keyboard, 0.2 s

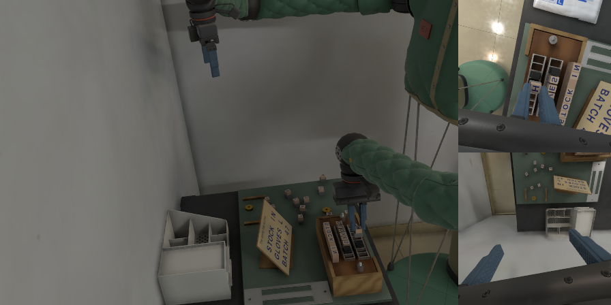R -107 434 1211, 0 100 0, 22 0 -98, 110. L 231 822 941, 0 98 -22, -100 0 -1, 15. Camera 961, -7 51 86, 99 13 0

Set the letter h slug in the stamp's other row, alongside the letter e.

R> w1 L> d1 f2 x5
